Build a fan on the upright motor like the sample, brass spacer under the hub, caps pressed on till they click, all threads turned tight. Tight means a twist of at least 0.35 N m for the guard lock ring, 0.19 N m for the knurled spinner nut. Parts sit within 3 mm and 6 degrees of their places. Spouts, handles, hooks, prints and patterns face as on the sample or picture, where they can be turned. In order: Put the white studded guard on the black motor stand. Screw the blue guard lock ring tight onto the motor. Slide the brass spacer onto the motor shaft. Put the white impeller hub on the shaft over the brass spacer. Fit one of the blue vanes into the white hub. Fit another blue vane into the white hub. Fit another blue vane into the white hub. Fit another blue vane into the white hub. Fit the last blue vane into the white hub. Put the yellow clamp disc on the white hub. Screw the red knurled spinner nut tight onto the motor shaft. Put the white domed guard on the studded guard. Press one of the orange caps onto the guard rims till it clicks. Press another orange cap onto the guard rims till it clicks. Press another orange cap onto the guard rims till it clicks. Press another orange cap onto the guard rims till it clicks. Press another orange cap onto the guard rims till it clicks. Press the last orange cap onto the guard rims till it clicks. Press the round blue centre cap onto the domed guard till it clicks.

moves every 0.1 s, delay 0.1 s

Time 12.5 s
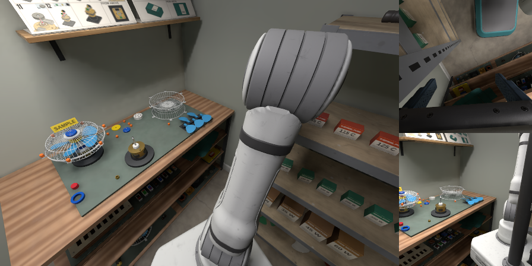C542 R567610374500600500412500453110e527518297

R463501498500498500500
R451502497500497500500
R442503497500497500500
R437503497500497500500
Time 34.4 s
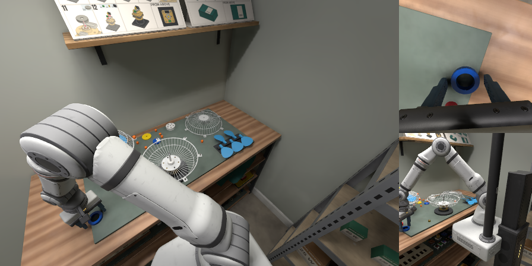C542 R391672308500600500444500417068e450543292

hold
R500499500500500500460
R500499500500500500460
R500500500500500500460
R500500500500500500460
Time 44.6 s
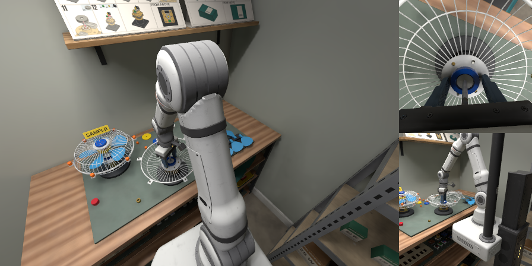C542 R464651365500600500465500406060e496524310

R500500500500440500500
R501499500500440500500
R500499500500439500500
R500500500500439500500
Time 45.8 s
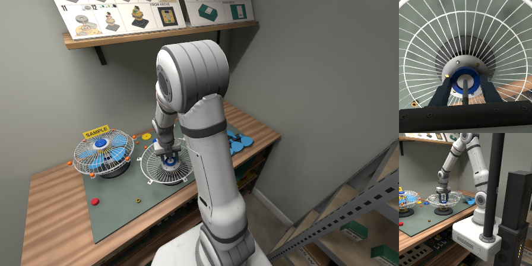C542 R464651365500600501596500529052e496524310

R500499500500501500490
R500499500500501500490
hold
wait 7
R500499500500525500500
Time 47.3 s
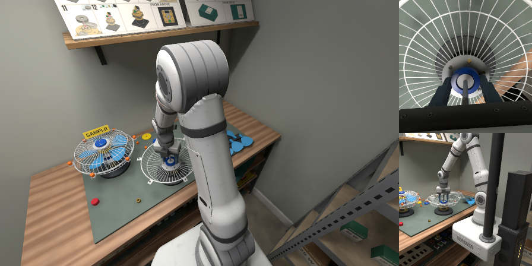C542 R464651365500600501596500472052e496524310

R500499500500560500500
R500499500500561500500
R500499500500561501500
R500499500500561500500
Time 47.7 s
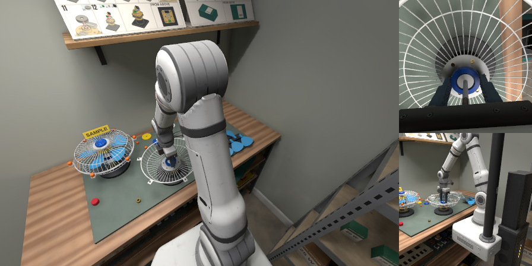C542 R464651365501600500538500408052e496524310

R500499500500561500500
R500499499501561500500
R500499499500561500500
R500499499500560500500
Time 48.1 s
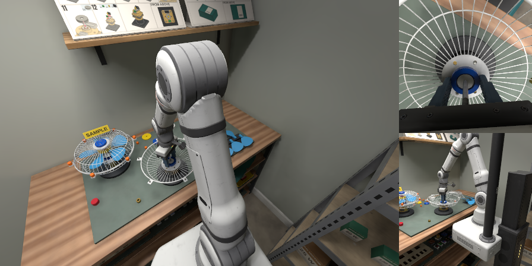C542 R464651365501600500452500413052e496524310

R500499499500560500500
R500499499500561500500
R500499499500561500500
R500499499500561500500
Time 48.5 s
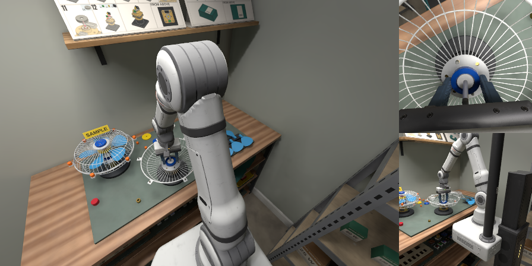C542 R464651365500600499401500483052e496524311

R500499499500561500500
R500499499500561500500
R500499499500561500500
R499499499500561500500
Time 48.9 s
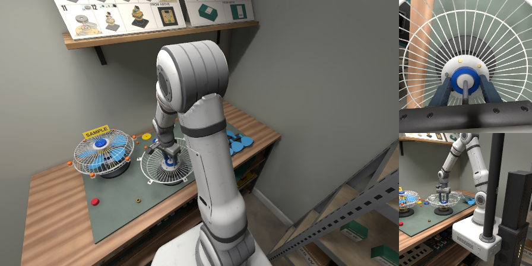C542 R464651365500600500425500566052e496524311

R499499499500561500500
R499499499500560500500
R499499499500560500500
R499499499500561500500
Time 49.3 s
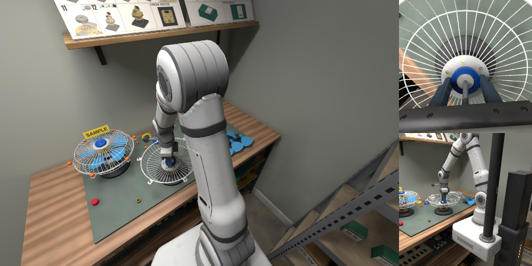C542 R464651365500600500505500600052e496524310

R499499500500557500510
R499499500500536501509
hold
R501499499500502500500
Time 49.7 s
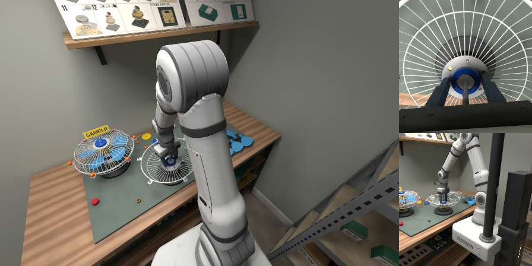C542 R464651365499600501572500569062e496524310

R501499500500496500500
R500499500500475500500
R500499500500453500500
R500499500500442499500
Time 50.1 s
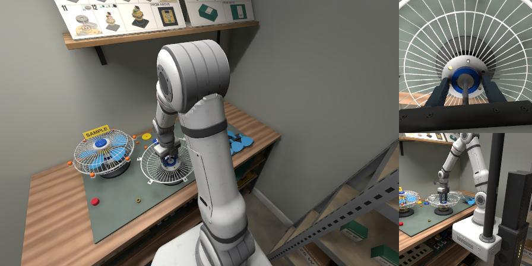C542 R464651365499600501562500578061e497524310

R500499500500439499500
R500500500500439500500
R500500500500439500500
R500500500500439500500
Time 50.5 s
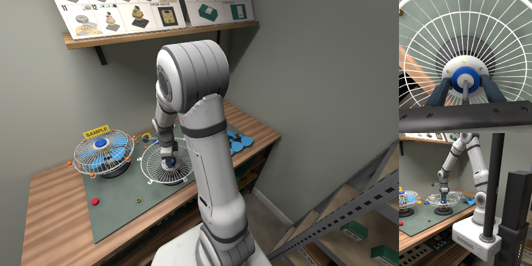C542 R464651365500600500480500598061e497524310

R500499500500440500500
R500499500500440500500
R500500500500439500500
R500500499500439499500
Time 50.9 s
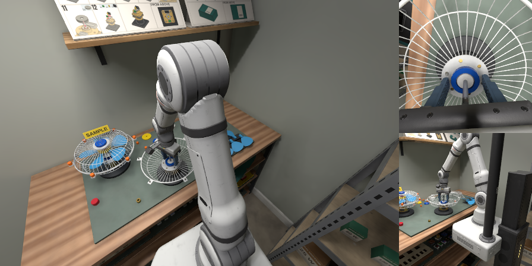C542 R464650365500600500411500545061e497524310

R500500500500440499500
R500500500500440500500
R500500500500439500500
R500500500500439500500
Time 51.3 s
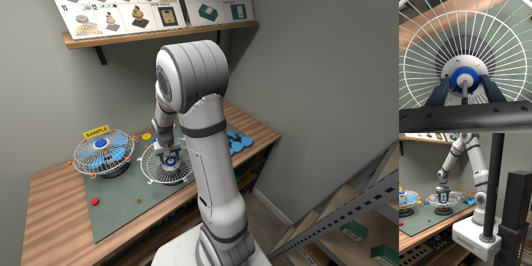C542 R464651365500600500409500459061e496524310

R500499500500439500500
R501500500500440500500
R501500500500440499500
R500500500500439499500
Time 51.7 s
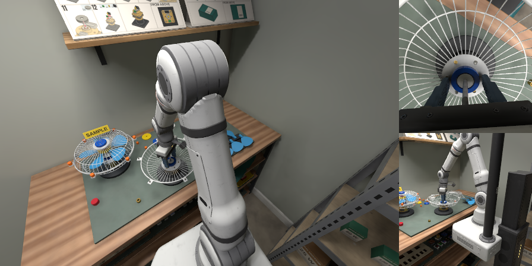C542 R464651365500600500476500403061e496524310

R499499500500439500500
R500500499500439500500
R501500499500440500500
R500500500500440500500
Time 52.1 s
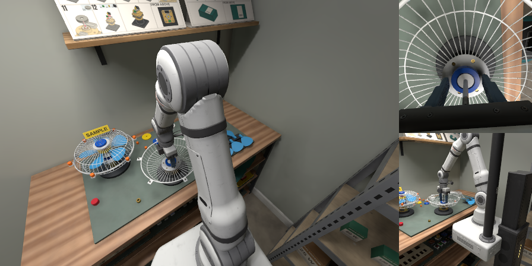C542 R464651365500600500561500421061e496524310

R500499501500439500500
R500499500500439500500
R500500500500444500460
R500500500500464500460
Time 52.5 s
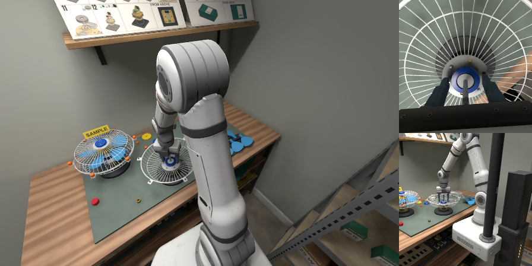C542 R464650365500600501600500498061e496524310

R500500500500487500460
R500500500500498501460
R500500500500500501490
R500500500500500500490
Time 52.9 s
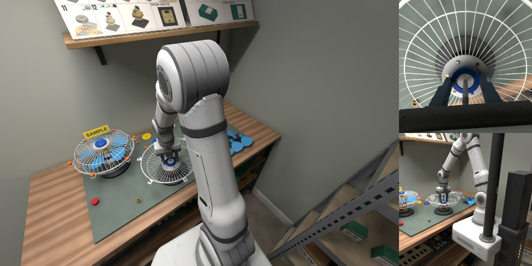C542 R464651365500600500596500529051e497524310

R500500500500500501490
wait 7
R500501500
hold
hold
R500501500500525501500
R500501500500550501500
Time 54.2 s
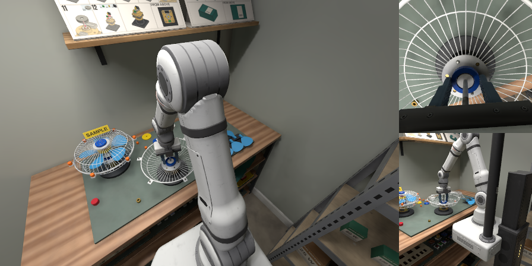C542 R464651365500600500597500526051e496524310

R500501500500561501500
R500501500500561501500
R500501500500561500500
R500501500501561500500
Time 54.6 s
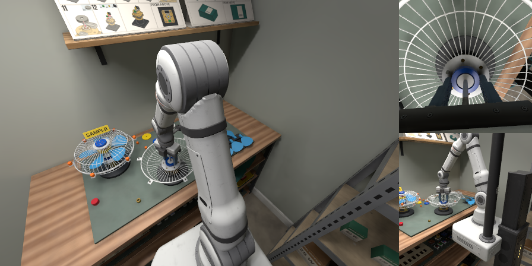C542 R464651365500600500582500443051e496524310

R500501500501562500500
R500501500501562500500
R500501500501561500500
R500501499501561500500
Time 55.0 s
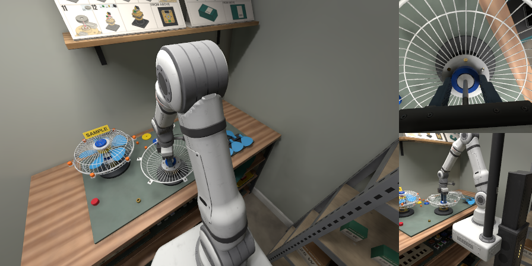C542 R464651365501600500506500400051e496524310

R500501499501561500500
R500501499500561500500
R500501499500561500500
R500501499500561500500
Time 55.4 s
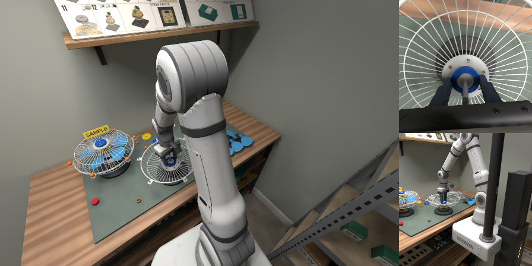C542 R464651365500600499426500433051e496524311

R500501499500561500500
R500501499500561500500
R500501499500561500500
R500501499500561500500
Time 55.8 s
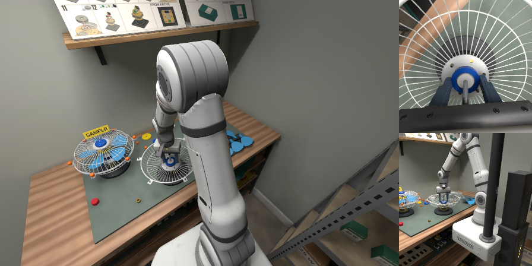C542 R464651365500600499401500516051e496524311

R500501499500561500500
R500501499500561500500
R500501499500561500500
R499501499500561500500
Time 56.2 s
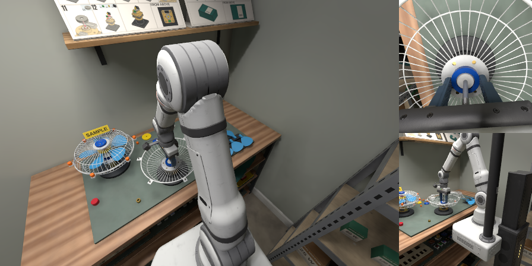C542 R464651365499600500451500587051e496524310

R499501499500561500500
R499501499500561500500
R499501499500561500500
R499501500500557500510
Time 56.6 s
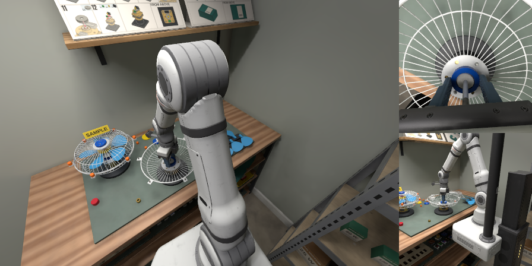C542 R464651365500600500538500593051e496524310

R500501500500536500500
hold
R500500500500502500500
R500499500500496500500
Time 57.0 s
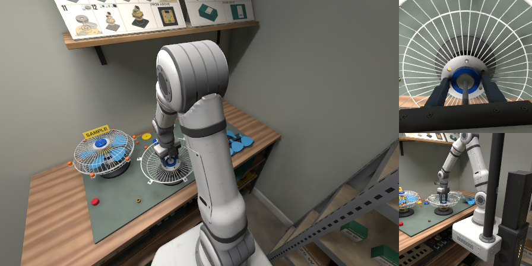C542 R464651365500600500573500568061e496524310

R500499500500476500500
R500498500500454500500
R500499500500442500500
R500500500500440500500
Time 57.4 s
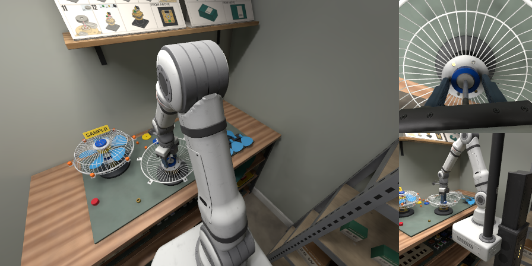C542 R464651365500600500536500593061e496524310

R500500500500441500500
R500500500500441500500
R500500499500440500500
R500500500500440500500
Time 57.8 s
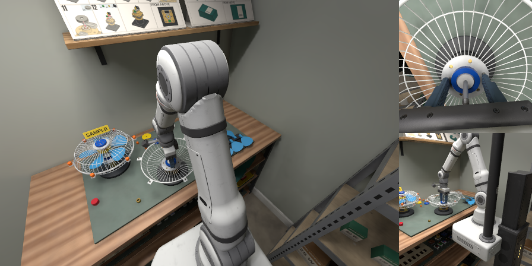C542 R464651365500600500451500587061e496524310

R500499500500440500500
R500499500500441500500
R500500500500441499500
R500500500500440499500
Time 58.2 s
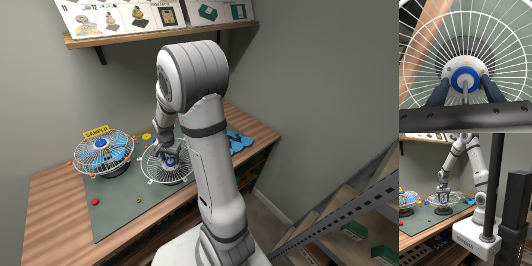C542 R464651365500600500402500517061e496524310

R500500500500440500500
R500500500500441500500
R500500499500441500500
R500500500500440500500
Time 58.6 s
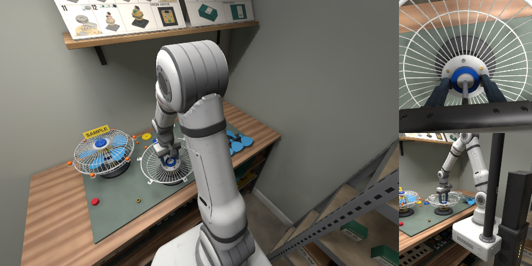C542 R464651365500600500424500435061e496524310

R500500500500440500500
R500500500500441499500
R500500500500441499500
R500499500500440500500
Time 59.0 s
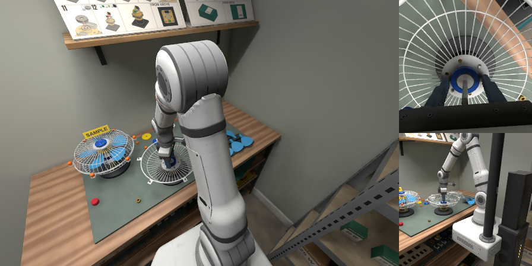C542 R464651365501600500502500400061e496524310

R501499500500440500500
R501500500500440500500
R500500500500440500500
R500500500500441500500
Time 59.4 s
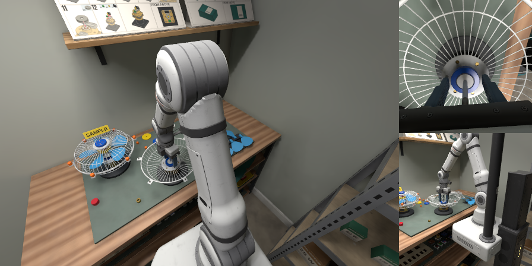C542 R464651365500600500579500438061e496524310

R500500500500441500500
R500500500500445500460
R500500500500465500460
R500499500500487500460
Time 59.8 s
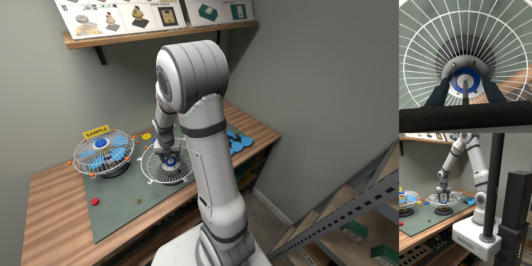C542 R464651365500600500599500515061e496524310

R500499500500498501460
R500500500500500501490
R500500500500500501490
R500500500500500501490
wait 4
R500500500500522500500
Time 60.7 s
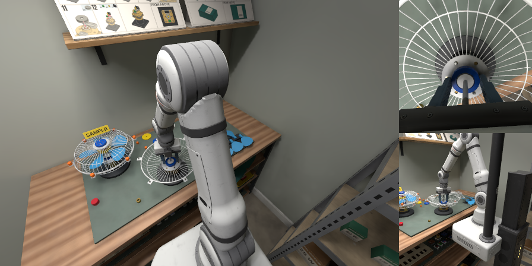C542 R464651365500600501598500519052e496524310

R500500500500545501500
R500500500500496500500
hold
hold
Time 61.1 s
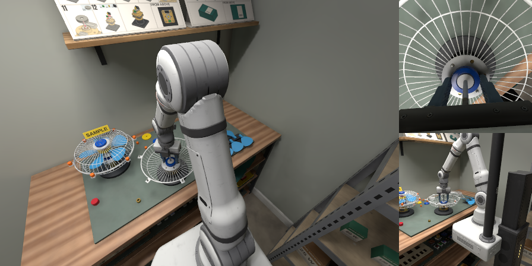C542 R464651365500600501600500499053e496524310

hold
hold
R500501500
R500503500
R500503500500502500500
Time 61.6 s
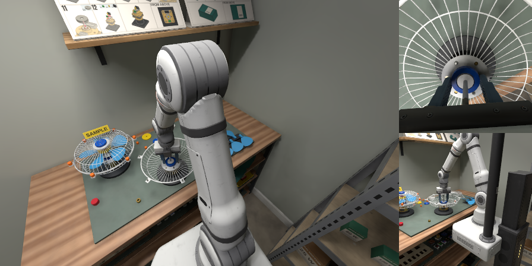C542 R464651365500600501599500512052e496524310

R500504500500504500500
R500504500500504500500
hold
hold
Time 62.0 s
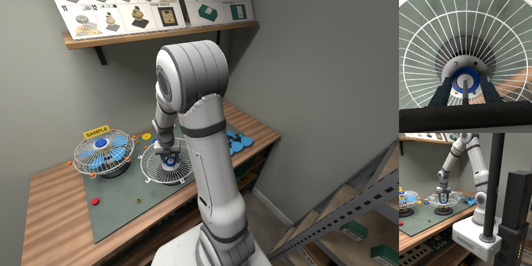C542 R464651365500600501600500509052e496524311

R500503500500503500500
R500503500500504500500
R500503500500504500500
hold
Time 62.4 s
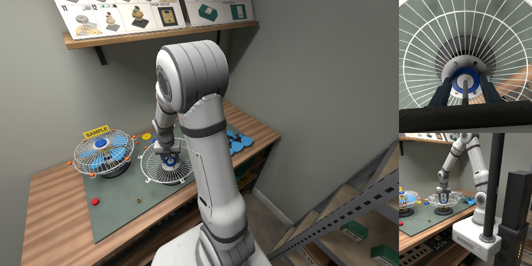C542 R464651365500600501600500506052e496524311

hold
R500503500500504500500
R500503500500505500500
R500503500500505500500
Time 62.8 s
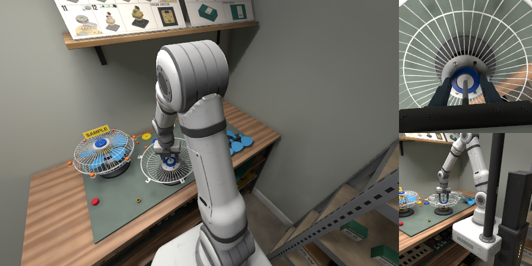C542 R464651365500600501600500504052e496524311

hold
hold
R500501500
R500500500499502500510
R500499500499502500509
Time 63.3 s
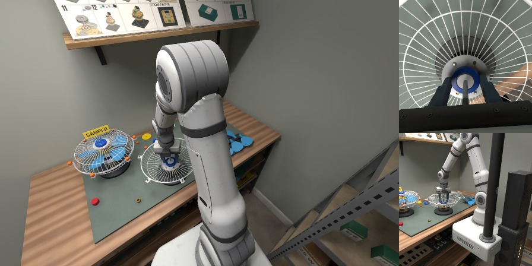C542 R464651365500600501600500502052e496524310

R500499500500502500500
hold
hold
hold
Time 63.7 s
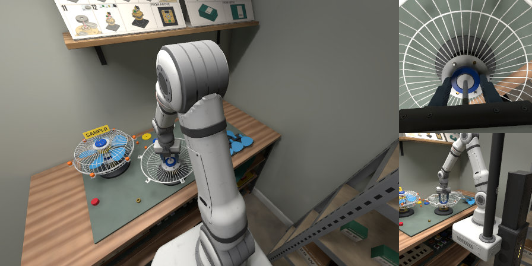C542 R464651365500600500600500502056e496524310

hold
hold
R500492500
R500483500
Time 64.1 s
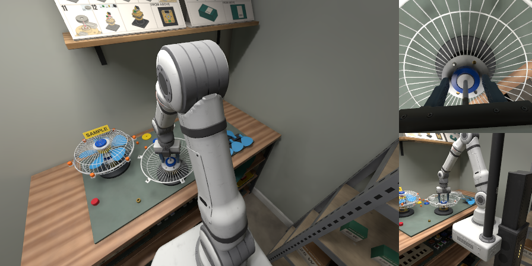C542 R464651365500600501600500500061e496524310

R500471499
R499463498500502500471
R493458491500510500500
R485458482500520500500
